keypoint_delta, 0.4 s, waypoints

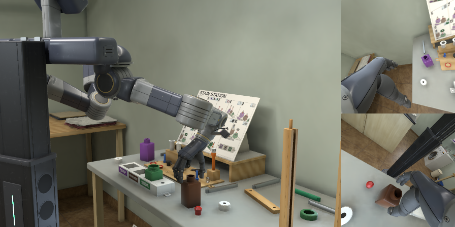R 72 455 1301, 0 100 -1, -89 -1 -45, 73, tips 15 3 124, 24 90 125, 6 91 125, -10 40 66, -21 39 60. L -300 236 1802, 0 100 0, -45 0 -89, 96, tips 15 12 123, 21 -106 124, 4 -106 125, -13 -107 122, -28 -104 102. Base. Camera 564, 0 17 99, 100 0 0

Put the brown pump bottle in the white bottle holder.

R499519500497499500505500504t500500500i500500500m500500500r500500500l499500500 L500500500500501500500500500 B500500500
